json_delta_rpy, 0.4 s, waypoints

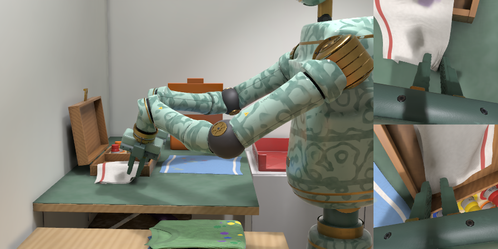R 593 -222 36, 29 -21 -93, 95 1 30, 15. L 592 -27 35, 30 -32 -90, -95 -1 -31, 16. Base. Camera 327 1415 399, 8 -99 -15, -100 -8 0

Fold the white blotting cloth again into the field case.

{"right": {"position": {"x": 4.0, "y": 5.3, "z": 43.5}, "rotation": {"roll": 0.7, "pitch": 5.0, "yaw": -1.9}, "grip": 0.17}, "left": {"position": {"x": 3.1, "y": 3.7, "z": 44.1}, "rotation": {"roll": -0.3, "pitch": 5.9, "yaw": 0.3}, "grip": 0.18}}
